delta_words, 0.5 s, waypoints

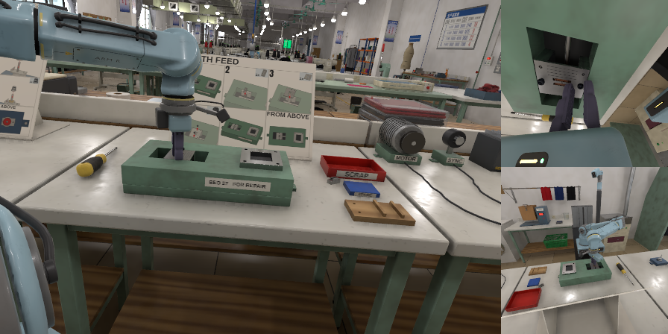R -134 222 619, 0 100 -1, 41 -1 -91, 15. Base. Camera 298, 3 36 93, 100 -8 0

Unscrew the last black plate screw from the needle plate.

R right 1 away 1 ccw 11 close 15
